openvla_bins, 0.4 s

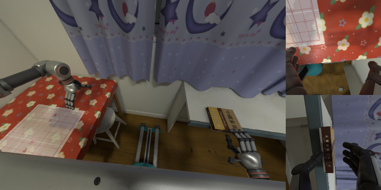R 481 216 513, 0 -72 69, -1 -69 -72, 50, tips 0 -34 144, 23 33 147, 0 33 147, -23 33 147. L -432 17 673, 2 65 76, 35 -72 60, 126, tips 0 97 130, 23 -95 133, 0 -94 133, -23 -95 133. Base. Head 5 50. Camera 651, 0 -64 -76

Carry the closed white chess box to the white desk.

130 109 128 119 114 112 102 128 128 128 128 128 128 128 128 128 128 128 128 128 128 128 128 128 128 255 128 128 128 128 128 128 128 128 128 128 128 128 128 128 128 128 128
